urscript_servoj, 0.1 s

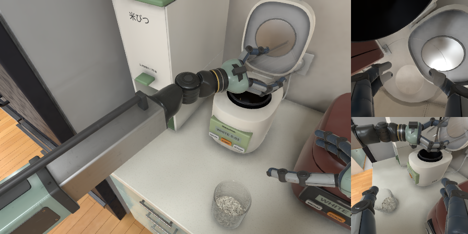R joints 22 98 180 59 -96 7, 671 -202 236, 29 80 -52, 93 -36 -3, 126, tips 0 -75 146, 12 74 147, -12 74 147. L joints -8 90 209 81 -25 158, 877 -56 268, 84 -54 -6, 50 71 50, 77, tips 0 50 145, 12 -45 147, -12 -44 147. Torso joints 621. Camera 338 -159 637, 51 43 -74, 59 -80 -6
servoj([0.3924, 1.7097, 0.180, 1.0311, -1.6796, 0.1303]) # right
rq_move(0) # right
set_thumb([0.000, -0.075, 0.146]) # right
set_index([0.012, 0.074, 0.147]) # right
set_middle([-0.012, 0.074, 0.147]) # right
servoj([-0.1481, 1.5748, 0.209, 1.4210, -0.4328, 2.7520]) # left
rq_move(100) # left
set_thumb([0.000, 0.050, 0.145]) # left
set_index([0.012, -0.045, 0.147]) # left
set_middle([-0.012, -0.044, 0.147]) # left
set_torso([0.621])

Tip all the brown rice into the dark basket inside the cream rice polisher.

servoj([-0.1463, 1.5750, 0.210, 1.4204, -0.4323, 2.8141]) # left
rq_move(129) # left
set_thumb([0.000, 0.033, 0.144]) # left
set_index([0.012, -0.029, 0.145]) # left
set_middle([-0.012, -0.029, 0.145]) # left
